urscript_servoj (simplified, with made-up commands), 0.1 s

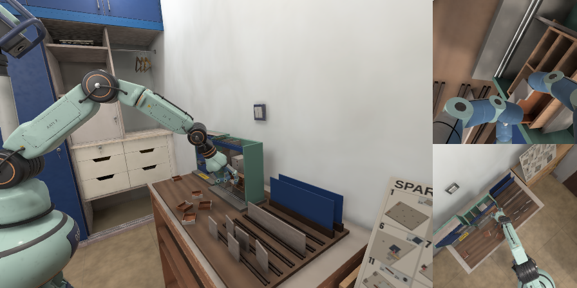R joints 17 44 81 17 25 -25, 680 -183 141, 47 -4 -88, 88 -8 47, 38, tips 0 10 129, 31 17 148, -31 17 148. Torso joints 319. Base. Camera 258 -852 476, 48 85 -21, 86 -51 -8
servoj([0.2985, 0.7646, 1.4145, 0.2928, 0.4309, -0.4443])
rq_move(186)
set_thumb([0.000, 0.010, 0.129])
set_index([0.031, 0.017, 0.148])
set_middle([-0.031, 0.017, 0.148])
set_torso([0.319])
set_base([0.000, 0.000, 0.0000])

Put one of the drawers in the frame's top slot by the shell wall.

servoj([0.3057, 0.7955, 1.3556, 0.3164, 0.4671, -0.4989])
rq_move(213)
set_index([0.014, 0.015, 0.144])
set_middle([-0.014, 0.015, 0.144])
